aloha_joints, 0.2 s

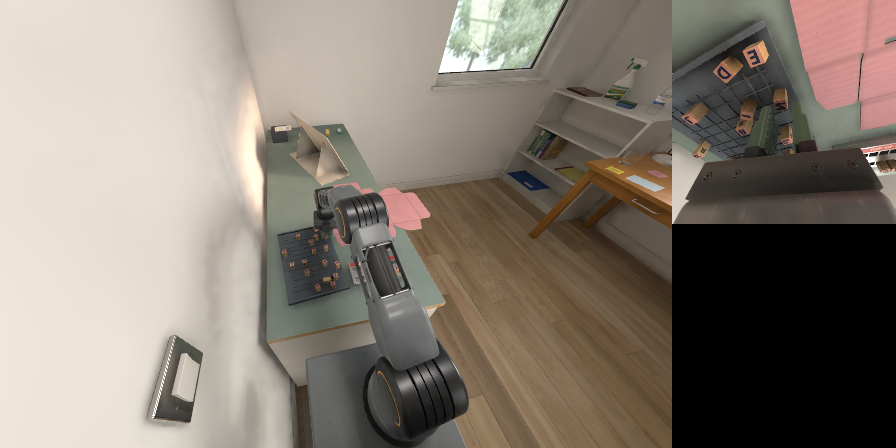R joints -6 59 67 0 53 14, 636 65 54, 0 0 -100, -14 -99 0, 21. Torso joints 517. Base. Head -11 46. Camera 19 151 746, 68 -14 -72, -20 -98 0
[-0.111, 1.027, 1.177, 0.003, 0.933, 0.248, 0.22, 0.517, 0.000, 0.000, 0.000, -0.201, 0.800]

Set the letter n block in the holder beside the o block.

[-0.111, 1.032, 1.176, 0.002, 0.928, 0.250, 0.22, 0.517, 0.000, 0.000, 0.000, -0.202, 0.798]
